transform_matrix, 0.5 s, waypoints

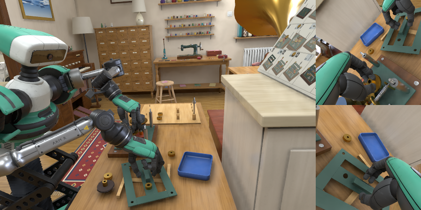R 595 -262 37, 0 0 -100, 95 32 0, 29, tips 15 25 125, 23 69 125, 6 69 126, -10 40 66, -21 39 60. L 519 -57 84, 9 0 -100, -93 35 -8, 5, tips 15 -35 124, 23 -54 125, 7 -56 124, -10 -43 56, -22 -42 50. Base. Camera 690 -790 435, -8 94 -33, 100 7 -6
right matrix: -0.318 0.948 0.000 0.595 0.948 0.318 -0.003 -0.262 -0.003 -0.001 -1.000 0.037; gripper: 0.029; thumb: 0.015 0.025 0.125; index: 0.023 0.069 0.125; middle: 0.006 0.069 0.126; ring: -0.010 0.040 0.066; little: -0.021 0.039 0.060
left matrix: -0.353 -0.931 0.087 0.519 -0.935 0.354 -0.004 -0.057 -0.028 -0.083 -0.996 0.084; gripper: 0.005; thumb: 0.015 -0.035 0.124; index: 0.023 -0.054 0.125; middle: 0.007 -0.056 0.124; ring: -0.010 -0.043 0.056; little: -0.022 -0.042 0.050
base: 0.000 0.000 0.000

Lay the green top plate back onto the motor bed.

right matrix: -0.318 0.948 0.000 0.596 0.948 0.318 -0.003 -0.262 -0.003 -0.001 -1.000 0.037; index: 0.023 0.069 0.126; ring: -0.010 0.040 0.065; little: -0.021 0.039 0.059
left matrix: -0.353 -0.931 0.088 0.521 -0.935 0.354 -0.003 -0.060 -0.028 -0.084 -0.996 0.083; gripper: 0.000; thumb: 0.016 -0.050 0.119; index: 0.022 -0.047 0.122; middle: 0.006 -0.045 0.119; ring: -0.011 -0.043 0.055; little: -0.021 -0.041 0.051
